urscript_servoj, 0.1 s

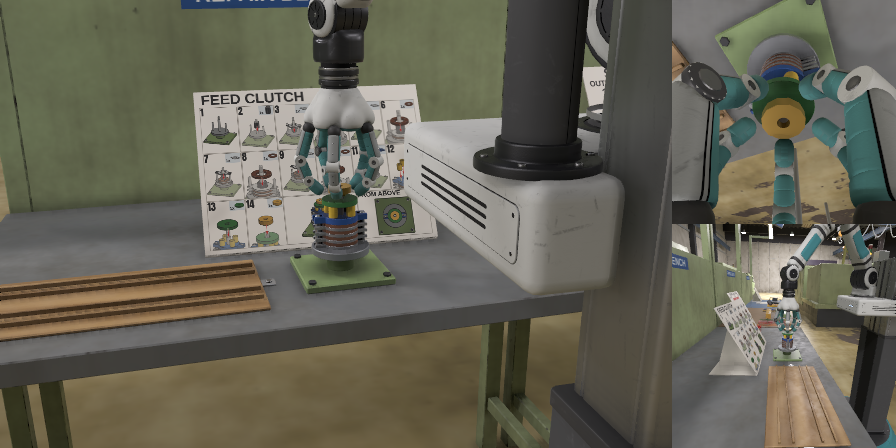R joints -25 29 113 0 38 -169, 498 209 147, 0 0 -100, -97 -25 0, 50, tips 0 -33 146, 31 -10 147, 20 27 147, -19 27 147, -31 -10 147. Torso joints 755. Base. Camera -495 430 406, 93 -20 -30, -22 -98 -1
servoj([-0.4405, 0.4980, 1.9774, 0.0070, 0.6662, -2.9561])
rq_move(174)
set_thumb([0.000, -0.033, 0.146])
set_index([0.031, -0.010, 0.147])
set_middle([0.020, 0.027, 0.147])
set_ring([-0.019, 0.027, 0.147])
set_little([-0.031, -0.010, 0.147])
set_torso([0.755])
set_base([0.000, 0.000, 0.0000])

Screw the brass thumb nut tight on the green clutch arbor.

servoj([-0.4403, 0.4989, 1.9760, 0.0063, 0.6679, -2.9340])
rq_move(195)
set_thumb([0.000, -0.025, 0.146])
set_index([0.024, -0.008, 0.147])
set_middle([0.015, 0.021, 0.147])
set_ring([-0.015, 0.020, 0.147])
set_little([-0.024, -0.008, 0.147])
